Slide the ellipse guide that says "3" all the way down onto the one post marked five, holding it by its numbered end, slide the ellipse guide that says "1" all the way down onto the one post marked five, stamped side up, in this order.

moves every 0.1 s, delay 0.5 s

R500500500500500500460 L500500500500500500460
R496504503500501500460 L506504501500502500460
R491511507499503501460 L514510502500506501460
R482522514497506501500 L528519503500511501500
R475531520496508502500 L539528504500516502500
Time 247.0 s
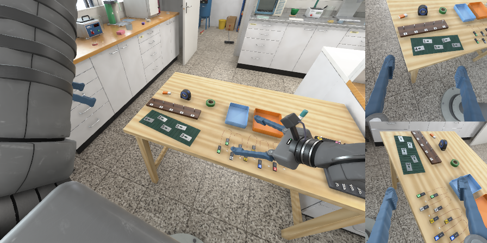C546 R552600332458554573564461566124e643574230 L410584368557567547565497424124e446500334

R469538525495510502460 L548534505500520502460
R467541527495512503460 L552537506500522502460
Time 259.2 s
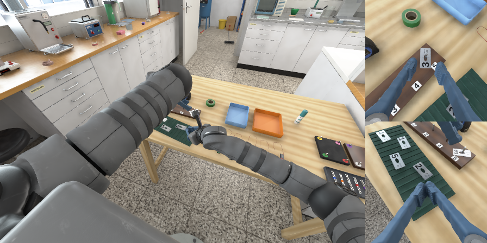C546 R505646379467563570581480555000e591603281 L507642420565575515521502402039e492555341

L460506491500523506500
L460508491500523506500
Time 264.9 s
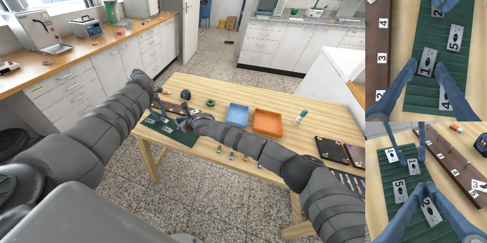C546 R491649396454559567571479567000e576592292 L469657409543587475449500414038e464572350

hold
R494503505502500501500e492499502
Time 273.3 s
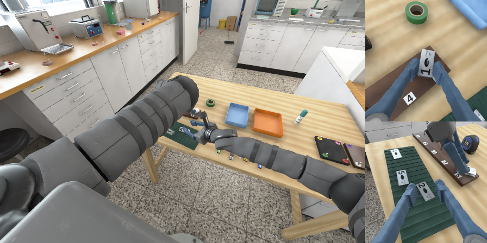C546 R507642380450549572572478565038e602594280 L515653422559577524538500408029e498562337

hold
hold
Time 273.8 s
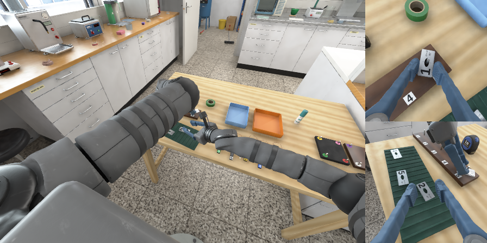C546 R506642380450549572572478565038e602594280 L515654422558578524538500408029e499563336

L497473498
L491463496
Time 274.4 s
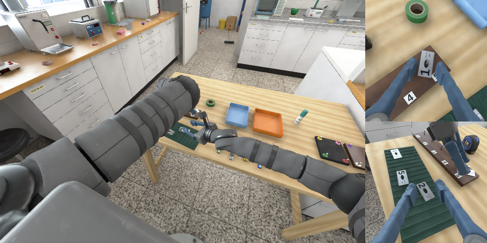C546 R506642380450549572572478565038e601594280 L515651422558578524538500408039e499562336

L463476485
L471482488
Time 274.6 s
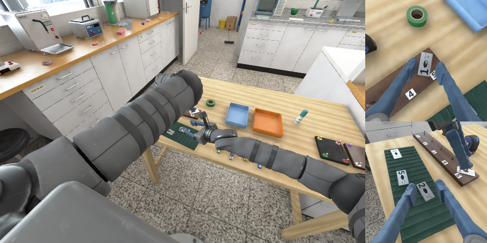C546 R506642380450549572572478565038e601594280 L513645422558578524538500408039e500558336

L481489493
hold
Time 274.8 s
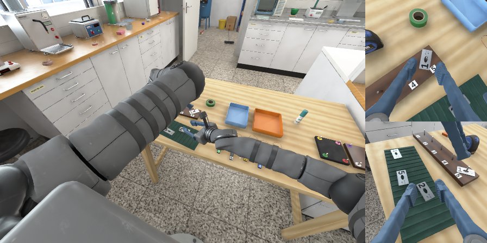C546 R506642380450549572572478565038e601594280 L508638419558578524539500408039e501552335

hold
L499500499
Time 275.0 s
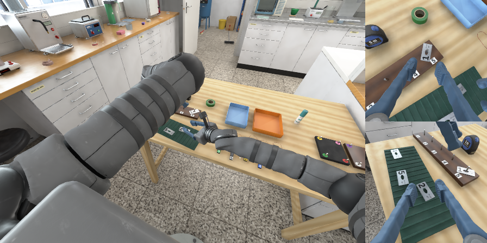C546 R507642380450549572572478565038e602594280 L501633417558578524539500408039e501547335

hold
hold
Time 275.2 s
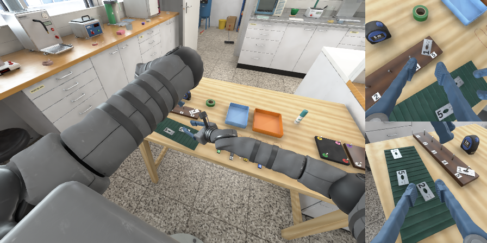C546 R507642380450549572572478565038e602594280 L496630415558578524539500408039e499543335

hold
hold
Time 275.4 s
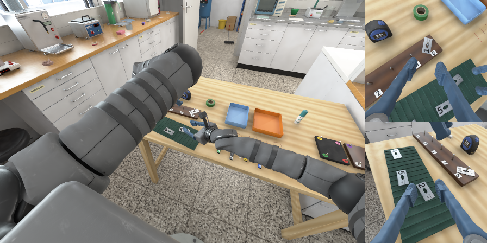C546 R507642380450549572572478565038e602594280 L494629414558578524538500408039e499542336

hold
hold
hold
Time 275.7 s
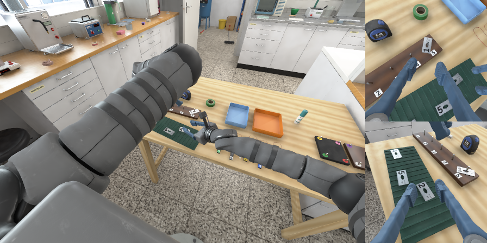C546 R507642380450549572572478565038e602594280 L494629414558578524538500408039e498542336

hold
hold
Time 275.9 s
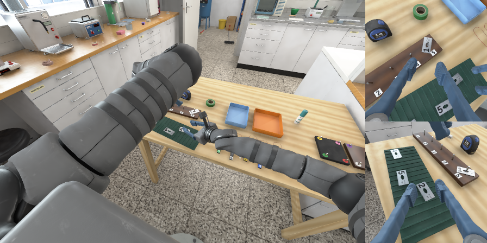C546 R506642380450549572572478565038e601594280 L494629414558578524538500408039e498542336

hold
hold
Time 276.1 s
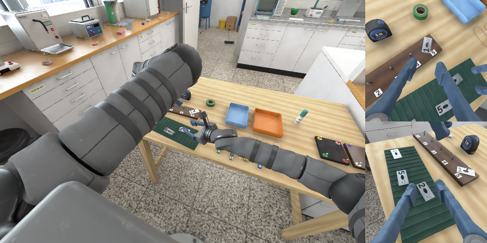C546 R506642380450549572572478565038e601594280 L494629414558578524538500408039e498542336

hold
hold
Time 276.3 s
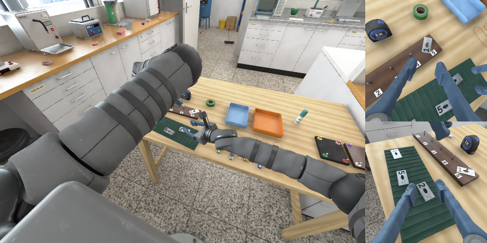C546 R506642380450549572572478565038e601594280 L494629414558578524538500408039e498542336

done
